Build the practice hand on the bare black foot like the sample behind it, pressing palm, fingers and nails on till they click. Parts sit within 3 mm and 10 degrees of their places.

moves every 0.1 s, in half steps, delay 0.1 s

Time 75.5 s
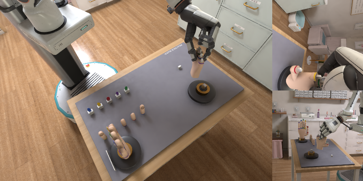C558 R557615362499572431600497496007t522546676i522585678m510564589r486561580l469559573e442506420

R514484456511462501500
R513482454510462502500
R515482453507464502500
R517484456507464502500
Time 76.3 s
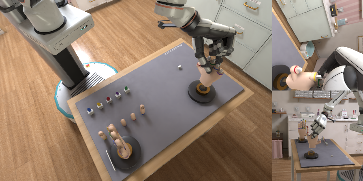C558 R565612344528579446588502548007t522546676i522585678m510564589r486561580l469559573e439510401

R500508497
hold
hold
hold
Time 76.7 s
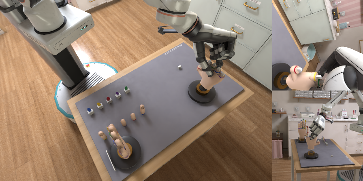C558 R566614344529579446587502549007t522546676i522585678m510564589r486561580l469559573e440511400

R493498501503498497500
R491500502
R492498499502498496500
R496498501
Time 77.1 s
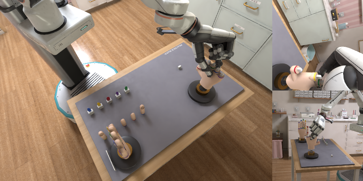C558 R565614344531579448586500550007t522546676i522585678m510564589r486561580l469559573e439511400

R497502500
R498506501
R496508501
R496510501
